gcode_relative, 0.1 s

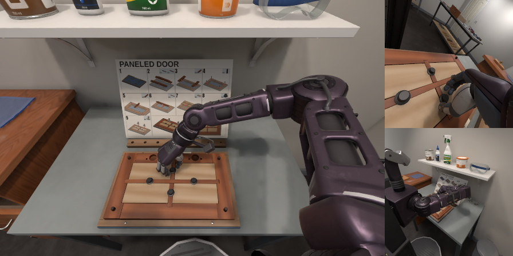R 379 7 48, -1 0 -100, -35 94 1, 25, tips 12 20 104, 21 58 105, 6 57 105, -8 34 50, -18 33 45. Base. Camera 129 -15 516, 66 -12 -74, -17 -98 0

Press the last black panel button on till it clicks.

G91 G1 X-0.1 Y0.3 Z3.6 A0.0 B0.0 C0.0 S22.5
